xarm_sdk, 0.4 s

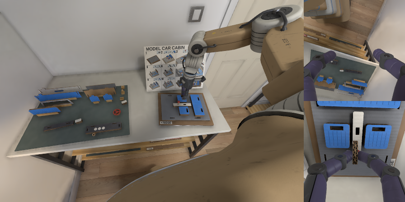R 375 -435 121, -1 0 -100, -84 54 1, 3, tips 0 -9 146, 0 11 147. L 178 296 504, 0 1 -100, 4 100 1, 60, tips 0 39 146, 0 -38 146. Base. Head -31 52. Camera 79 -41 650, 53 -32 -78, -52 -85 0
right.set_servo_cartesian([374.6, -434.6, 120.7, 179.5, 0.0, -122.5])
right.set_gripper_position(22)
right.move_thumb(0.0, -9.1, 146.5)
right.move_index(0.0, 10.7, 146.9)
left.set_servo_cartesian([178.5, 296.3, 503.5, 179.6, 0.1, 177.5])
left.set_gripper_position(403)
left.move_thumb(0.0, 38.6, 145.8)
left.move_index(0.0, -37.8, 146.4)
base.move(0.0, 0.0, 0.0)
head.move(-31.5, 51.5)

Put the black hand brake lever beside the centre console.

right.set_servo_cartesian([360.7, -445.4, 82.1, 179.0, 0.0, -121.6])
right.set_gripper_position(0)
right.move_thumb(0.0, -2.1, 143.4)
right.move_index(0.0, -0.4, 142.4)
left.set_servo_cartesian([179.8, 296.3, 503.3, 179.6, 0.1, 177.6])
left.set_gripper_position(406)
left.move_thumb(0.0, 38.8, 145.9)
left.move_index(0.0, -38.1, 146.4)
base.move(0.0, -0.1, 0.0)
